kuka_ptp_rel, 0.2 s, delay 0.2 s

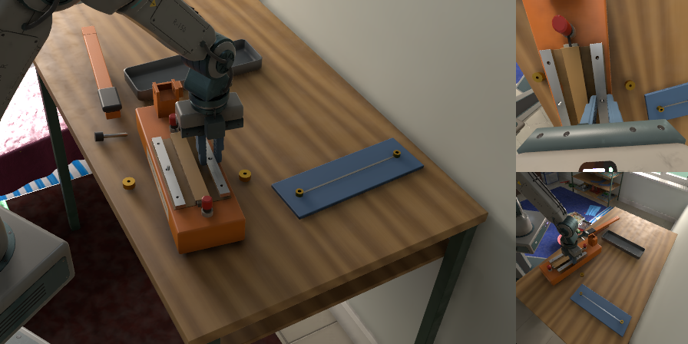R joints 53 27 30 116 -21 41 -60, 452 -223 81, 1 0 -100, 76 -65 1, 17. Torso joints 451. Base. Camera -327 -757 909, 64 36 -68, 52 -86 4

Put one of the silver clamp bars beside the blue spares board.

PTP_REL {A1 1.24, A2 -1.15, A3 0.66, A4 -1.04, A5 1.18, A6 2.03, A7 -1.73}
GRIP(0.3)
